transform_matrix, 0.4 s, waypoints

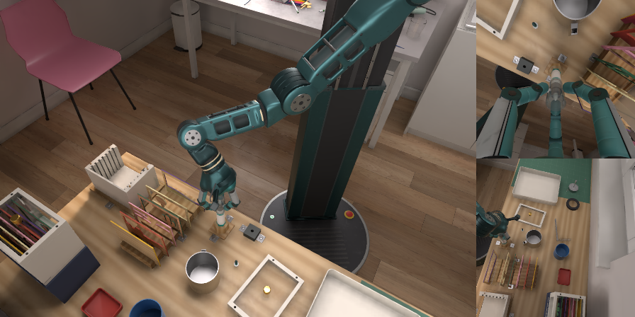R 275 -422 147, 0 0 -100, -57 -82 0, 29, tips 0 -22 153, 20 11 153, -20 11 153. Base. Camera 815 -384 959, -65 2 -76, 3 100 0
matrix: 0.823 -0.568 -0.001 0.275 -0.568 -0.823 -0.003 -0.422 0.001 0.003 -1.000 0.147; gripper: 0.029; thumb: 0.000 -0.022 0.153; index: 0.020 0.011 0.153; middle: -0.020 0.011 0.153
base: 0.000 0.000 0.000

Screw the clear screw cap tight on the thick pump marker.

matrix: 0.719 -0.695 -0.001 0.275 -0.695 -0.719 -0.001 -0.422 0.000 0.002 -1.000 0.146; gripper: 0.009; thumb: 0.000 -0.002 0.143; index: -0.006 -0.004 0.138; middle: 0.006 -0.004 0.138
base: 0.001 0.000 0.000
